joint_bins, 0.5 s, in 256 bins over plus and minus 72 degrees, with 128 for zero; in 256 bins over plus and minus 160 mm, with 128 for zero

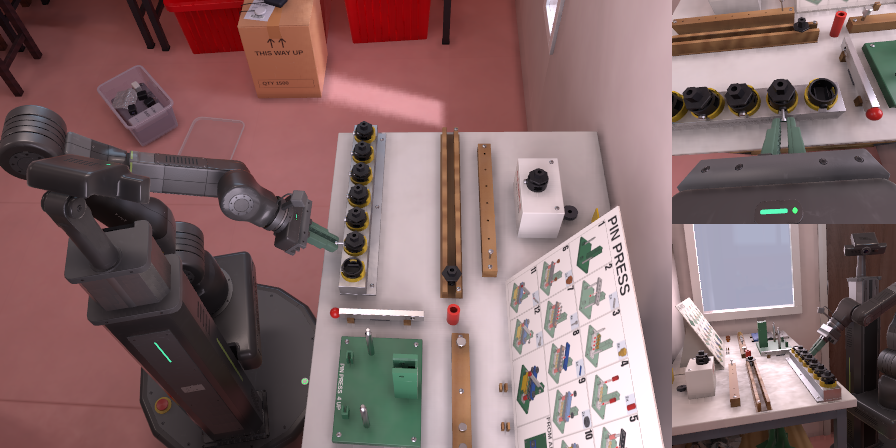R joints 90 -10 123 -23 24 30, -35 -349 47, -16 -69 -71, -98 22 1, 9. Torso joints 177. Base. Camera -758 -384 1155, 57 1 -82, -13 -99 -11

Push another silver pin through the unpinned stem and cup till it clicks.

128 128 128 127 128 129 55 128 128 128 128
